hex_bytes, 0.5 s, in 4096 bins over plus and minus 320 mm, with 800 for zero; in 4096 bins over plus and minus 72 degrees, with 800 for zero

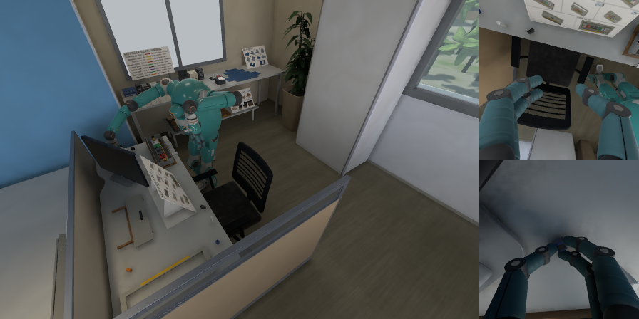R -970 1037 1205, -1 100 0, -48 -1 88, 4, tips 0 -11 145, 12 14 147, -12 5 145. L -266 697 936, 0 100 -1, -67 0 74, 51, tips 0 35 146, 12 -33 147, -12 -34 146. Base. Camera 1815, -2 66 75, 100 3 0

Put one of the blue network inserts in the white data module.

80080271C7FE7FF80EFFF80080A7FF8007F27F4800807800800800800800800800980800800800800800800800800800800800800
